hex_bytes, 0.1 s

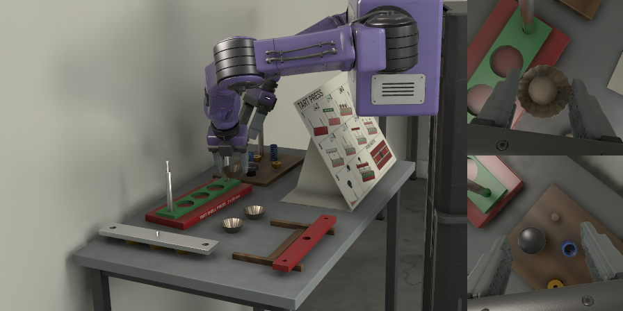R 13 590 2071, -40 90 -15, -36 0 93, 74. L -25 624 1865, 9 89 44, 98 -1 -18, 53. Base. Camera 723, -1 30 95, 100 4 0

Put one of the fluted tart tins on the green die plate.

80080080080080080035D84D76983E8538067677A0800800800
